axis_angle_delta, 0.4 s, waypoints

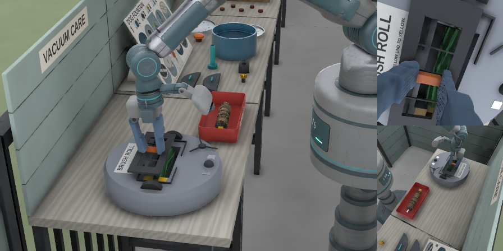R 656 123 949, -10 3 -99, -93 34 11, 30. Camera 790 1549 1815, -13 -86 -49, -99 16 -2

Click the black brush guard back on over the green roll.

position: -2.4 0.8 -0.5; rotation: 0.15 0.99 -0.04 0.5; gripper: 2.2
